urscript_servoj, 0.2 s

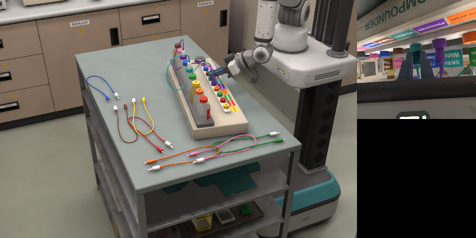R joints -36 35 142 78 -57 -3, 457 60 89, 64 -56 -53, 66 75 1, 12. Torso joints 579. Base. Camera 1173 1487 924, -30 -78 -55, -92 38 -3
servoj([-0.6227, 0.6093, 2.4845, 1.3683, -0.9988, -0.0472])
rq_move(228)
set_torso([0.579])
set_base([0.000, 0.000, 0.0000])

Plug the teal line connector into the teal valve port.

servoj([-0.6211, 0.6082, 2.4860, 1.3667, -0.9900, -0.0466])
rq_move(255)
set_torso([0.577])
